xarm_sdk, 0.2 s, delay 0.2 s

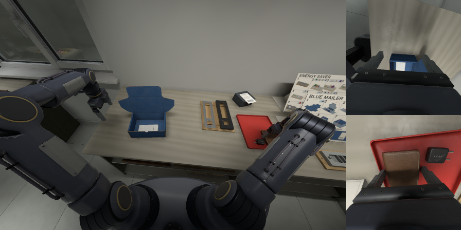R 429 -662 827, 0 0 -100, 8 100 0, 101. L 500 384 1015, 2 0 -100, 100 2 2, 110. Base. Head 0 50. Camera 50 -1 1514, 64 0 -77, 0 -100 0
right.set_servo_cartesian([428.7, -662.2, 827.1, 180.0, 0.2, 175.3])
right.set_gripper_position(778)
left.set_servo_cartesian([499.9, 384.1, 1015.4, 179.0, 0.2, 91.3])
left.set_gripper_position(849)
base.move(0.0, 0.0, 0.0)
head.move(0.0, 50.1)

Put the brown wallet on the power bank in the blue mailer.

right.set_servo_cartesian([429.0, -662.1, 820.7, 180.0, 0.0, 175.1])
right.set_gripper_position(469)
left.set_servo_cartesian([500.1, 384.1, 1015.3, 179.0, 0.2, 91.3])
